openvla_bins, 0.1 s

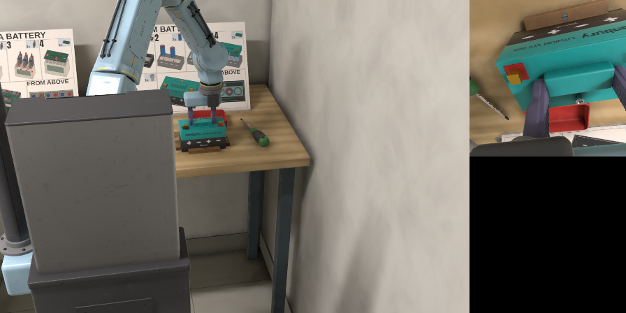R -70 -112 1670, -1 86 51, -98 10 -18, 55. Camera 835, 1 -86 -50

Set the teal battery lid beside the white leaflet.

128 125 126 128 128 128 139
